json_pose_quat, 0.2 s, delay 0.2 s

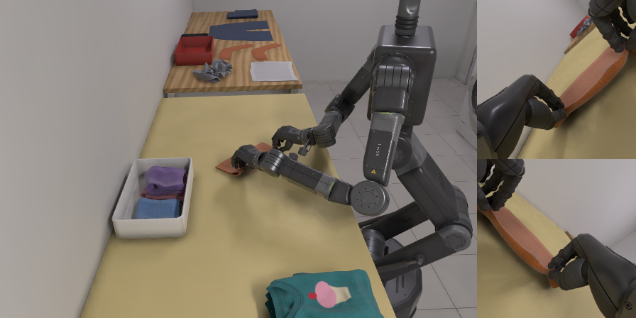R 385 76 42, 47 -25 -85, 84 -17 51, 0, tips 15 36 124, 22 50 126, 5 50 126, -13 50 122, -28 51 109. L 466 228 43, 47 -24 -85, -62 60 -51, 0, tips 19 -38 124, 21 -53 126, 7 -50 126, -13 -49 122, -28 -51 109. Base. Camera 55 1353 823, 30 -79 -53, -94 -34 -3
{"right": {"position": [0.385, 0.076, 0.042], "rotation": [0.250, 0.758, 0.592, 0.113], "gripper": 0.000, "thumb": [0.015, 0.036, 0.124], "index": [0.022, 0.050, 0.126], "middle": [0.005, 0.050, 0.126], "ring": [-0.013, 0.050, 0.122], "little": [-0.028, 0.051, 0.109]}, "left": {"position": [0.466, 0.228, 0.043], "rotation": [0.171, -0.393, 0.878, -0.216], "gripper": 0.000, "thumb": [0.019, -0.038, 0.124], "index": [0.021, -0.053, 0.126], "middle": [0.007, -0.050, 0.126], "ring": [-0.013, -0.049, 0.122], "little": [-0.028, -0.051, 0.109]}, "base": [0.000, 0.000, 0.000]}

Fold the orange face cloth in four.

{"right": {"position": [0.375, 0.082, 0.040], "rotation": [0.242, 0.760, 0.594, 0.107], "gripper": 0.032, "thumb": [0.015, 0.023, 0.124], "index": [0.020, 0.071, 0.125], "middle": [0.004, 0.070, 0.124], "ring": [-0.012, 0.069, 0.121], "little": [-0.028, 0.071, 0.109]}, "left": {"position": [0.456, 0.234, 0.040], "rotation": [0.162, -0.390, 0.882, -0.210], "gripper": 0.032, "thumb": [0.014, -0.024, 0.124], "index": [0.021, -0.070, 0.125], "middle": [0.004, -0.070, 0.125], "ring": [-0.013, -0.068, 0.122], "little": [-0.028, -0.071, 0.109]}}
